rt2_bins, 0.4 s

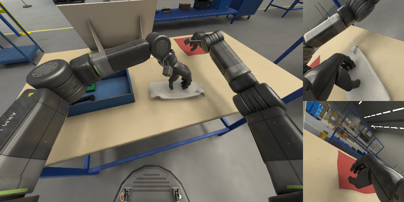R 873 -262 41, 50 -2 -87, 86 -4 50, 15, tips 15 32 124, 21 62 125, 4 62 126, -12 63 122, -27 65 109. L 547 -128 16, 1 -2 -100, -9 100 -2, 42, tips 15 -18 124, 21 -75 125, 4 -75 125, -13 -76 122, -27 -78 109. Base. Head 0 39. Camera 214 -1 374, 58 0 -82, 0 -100 0

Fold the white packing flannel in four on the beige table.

0 128 128 128 128 128 128 214 128 128 128 128 128 128 128 128 128 128 128 128 128 128 128 128 128 128 128 128 128 172 128 125 128 128 132 128 128 133 128 128 133 128 128 131 128 128 128 128 128 128
